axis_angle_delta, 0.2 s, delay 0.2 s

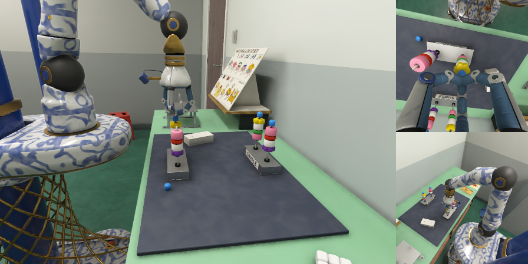R 387 -60 166, 0 0 -100, 34 94 0, 0, tips 0 -6 131, 5 4 131, -6 3 131. Base. Camera 361 -712 353, 14 93 -35, 99 -14 2

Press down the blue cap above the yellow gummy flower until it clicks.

position: 0.0 0.1 0.3; rotation: 0.83 -0.08 0.55 0.1; gripper: 2.7; thumb: 0.0 -1.7 0.4; index: 1.4 0.8 0.2; middle: -1.3 0.8 0.2
base: 0.0 0.0 0.0
